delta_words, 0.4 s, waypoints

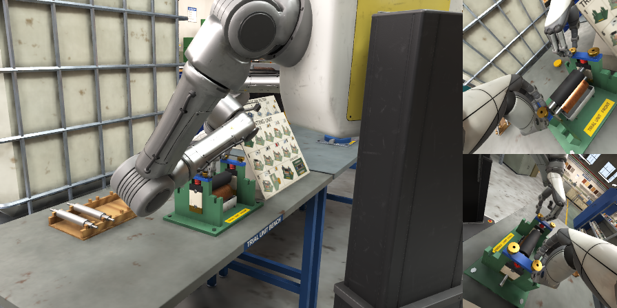R -16 360 1335, -1 100 0, -51 -1 -86, 21, tips 15 32 134, 25 71 136, 6 68 135, -11 44 71. L -68 360 1129, 1 100 0, 63 0 -78, 22, tips 15 -31 134, 26 -68 135, 7 -69 135, -11 -44 71. Base. Camera 539, 1 26 97, 100 -2 0

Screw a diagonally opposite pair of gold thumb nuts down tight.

R right 1 near 1 tipaway 0 close 19t502524492i499487496m500489495r500500497 L up 1 near 1 tipleft 1 close 19t504466486i498516494m499515493r500500497 B500500500
